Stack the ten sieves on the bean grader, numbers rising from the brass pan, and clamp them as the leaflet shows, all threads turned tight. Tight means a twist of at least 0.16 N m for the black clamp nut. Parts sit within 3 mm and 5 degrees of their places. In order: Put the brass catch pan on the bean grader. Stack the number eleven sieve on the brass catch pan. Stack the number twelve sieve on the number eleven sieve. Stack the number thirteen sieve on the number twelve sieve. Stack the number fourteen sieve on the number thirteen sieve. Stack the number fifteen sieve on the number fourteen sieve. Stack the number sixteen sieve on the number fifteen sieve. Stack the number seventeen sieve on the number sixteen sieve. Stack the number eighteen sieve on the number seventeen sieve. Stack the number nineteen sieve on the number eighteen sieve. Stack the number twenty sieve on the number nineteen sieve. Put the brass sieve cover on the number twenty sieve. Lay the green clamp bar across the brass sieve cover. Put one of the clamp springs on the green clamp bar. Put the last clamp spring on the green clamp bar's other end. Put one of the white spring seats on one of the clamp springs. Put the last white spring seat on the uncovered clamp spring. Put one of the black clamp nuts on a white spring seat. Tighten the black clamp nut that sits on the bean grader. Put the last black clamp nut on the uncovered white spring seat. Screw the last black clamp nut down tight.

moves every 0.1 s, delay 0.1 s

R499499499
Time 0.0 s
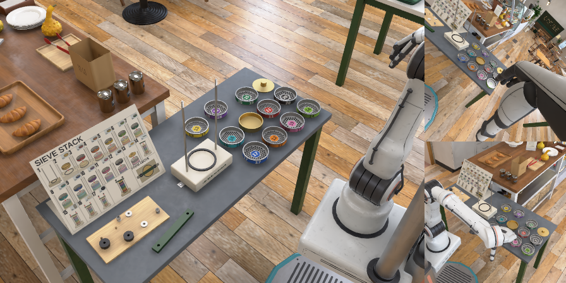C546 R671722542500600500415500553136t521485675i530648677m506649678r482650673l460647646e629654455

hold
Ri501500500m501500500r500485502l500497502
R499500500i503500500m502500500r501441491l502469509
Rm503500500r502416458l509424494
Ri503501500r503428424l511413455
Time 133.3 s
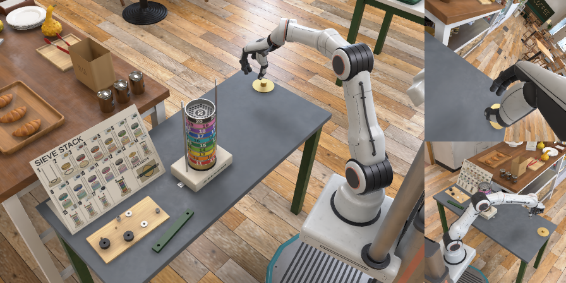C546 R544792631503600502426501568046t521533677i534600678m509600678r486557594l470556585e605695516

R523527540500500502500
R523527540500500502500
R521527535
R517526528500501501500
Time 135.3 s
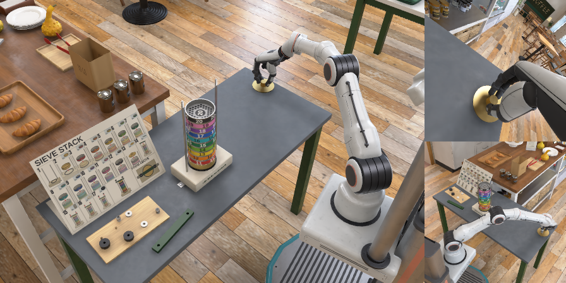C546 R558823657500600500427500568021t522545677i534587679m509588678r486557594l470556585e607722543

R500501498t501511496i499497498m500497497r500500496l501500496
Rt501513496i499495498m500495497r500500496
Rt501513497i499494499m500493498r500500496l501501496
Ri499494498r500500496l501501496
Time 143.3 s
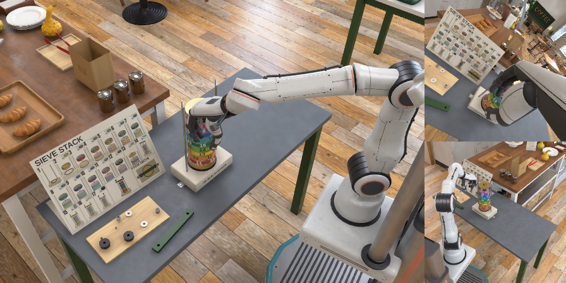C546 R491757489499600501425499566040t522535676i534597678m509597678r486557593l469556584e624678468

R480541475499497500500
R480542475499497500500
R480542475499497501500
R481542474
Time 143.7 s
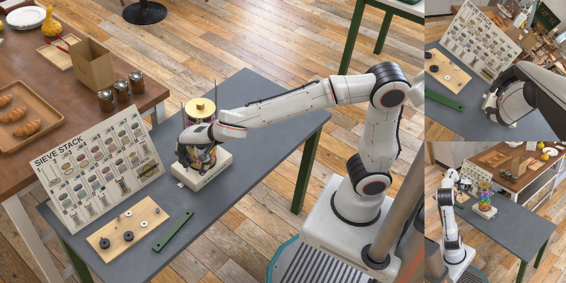C546 R482776478501600500422500563040t522535676i534597678m509597678r486557594l470555585e612679467

R482541474499498501500
R482542474500497501500
R481541473
R480540472499498501500
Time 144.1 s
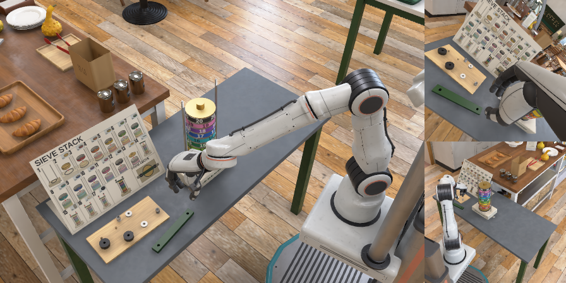C546 R475795466501600501420500560040t522535676i534597678m509597678r486557594l470555585e597682464

R480540473499498501500
R483537478
R487534482500499501500
R492526489
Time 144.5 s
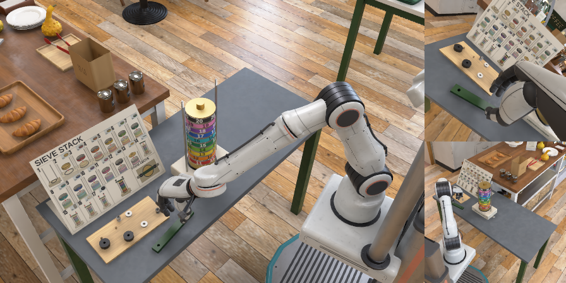C546 R467812455501600500419501558040t522535676i534597678m509597678r486557594l470555585e582689459

R496518496
R499508500
hold
hold
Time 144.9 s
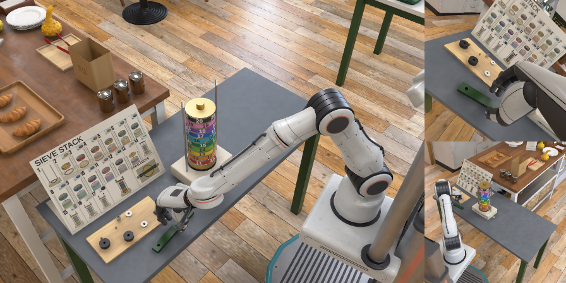C546 R465819452501600500418500558040t522535676i534597678m509597678r486557594l470555585e576692457

hold
hold
R499507500501499501500
R498516501501499502500
R500519501
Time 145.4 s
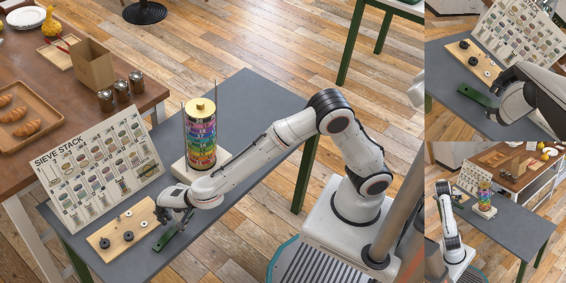C546 R465820452500600501418499557040t522535676i534597678m509597678r486557594l470555585e576693457

R501516501t500502500i500498500m500497500
R501509500500500501500t500508500i500493500m500492500
R501503500t500511500i500489500m500488500
Rt500511500i500489500m500488500
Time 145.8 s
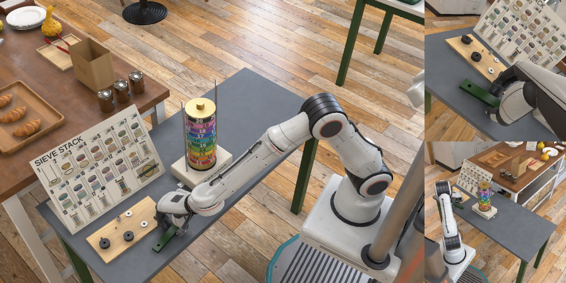C546 R464826453499600501418499557036t522537676i534595678m509594678r486557594l470555585e572695456

Rt500508500i499498500m500499500
R501502501t500504498m500500498l500500499
Rt501510496i499499498m499497497r500501496l501501497
Rt501515495i499494498m499493497r500500496l501501496
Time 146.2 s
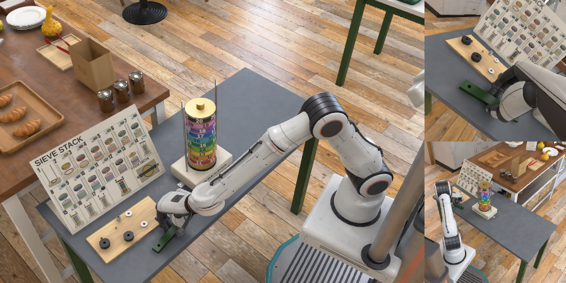C546 R464826452498600500418498557026t521542677i534589678m509589678r486557594l470555585e572695456

Rr500500496l501501496
Ri499494499m500493498r500500496l501501496
Rt501515496i499494498r500501496
R501499501m500493497r500501496l500501497
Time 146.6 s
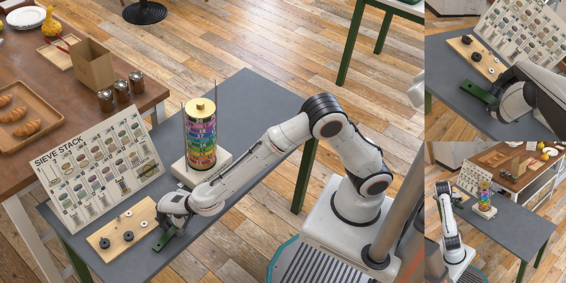C546 R464827452498600500418498557024t521543676i533588678m509588677r486557589l470557580e572695456

R502492501i499494498r500501496l500501497
R503482503
R505469507r500501496l500501497
R509460513
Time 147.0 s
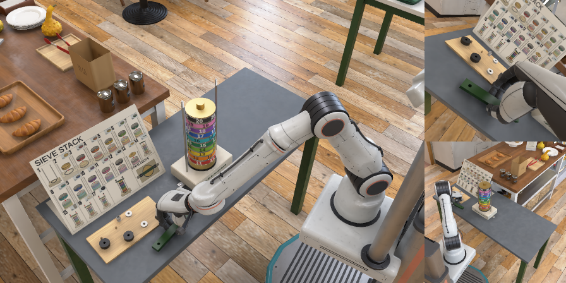C546 R465824453498600501418498557023t522543676i533588677m509588677r486558584l470558576e574694456

R514455519500501500500r500501497l500501497
R518454524r499502498
R520455527500502499500
R520456528500502499500
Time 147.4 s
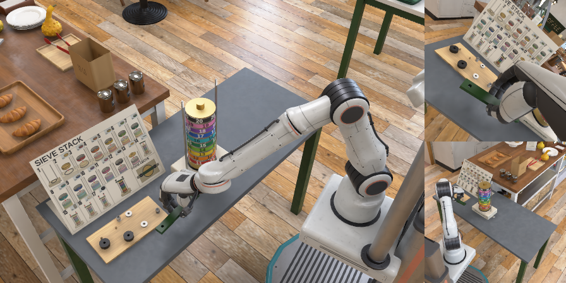C546 R470806461497600501418497558023t522543676i533588677m509588677r486559580l469559573e587686461

R520455528500502499500r500502499
R521454528500502499500
R520453527500502499500
R520454526500502499500
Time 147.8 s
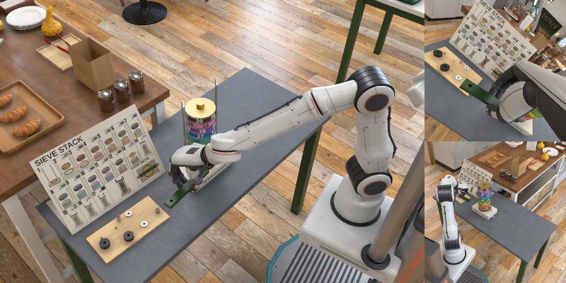C546 R478787473498600501420498560023t522543676i533588677m509588677r486561579l469559572e603680466

R520453526500502499500
R520453526500502498500
R520454527500502498500
R520457528500502499500
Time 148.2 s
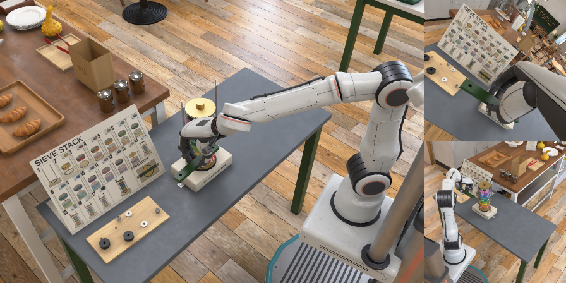C546 R486767484498600501422498563023t522543676i533588677m509588677r486561579l469559572e617678468

R519458528500502499500
R518458529500502499500
R514459529500502499500
R511460530500503499500
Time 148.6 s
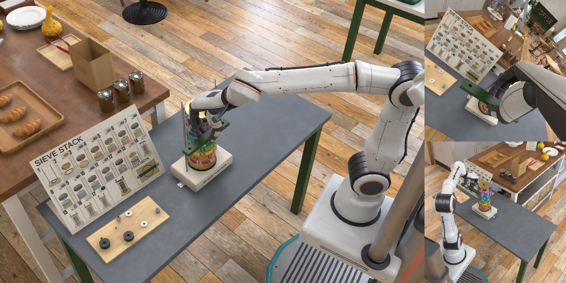C546 R493749496499600500424499565023t522543676i533588677m509588677r486561579l469559572e626678467

R508461531
R505461532500502499500
R500464532t500515497
R496469530
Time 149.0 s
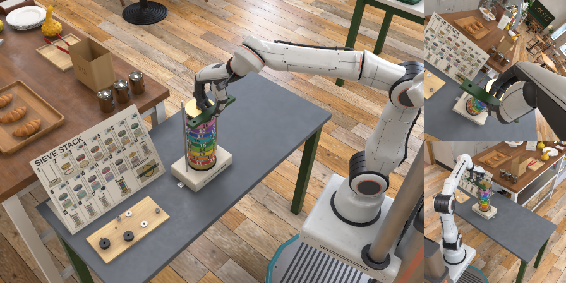C546 R497733509500600499426500567023t522543676i533588677m509588677r486561579l469559572e626678467

R493479523
R492487516
R495494508
hold
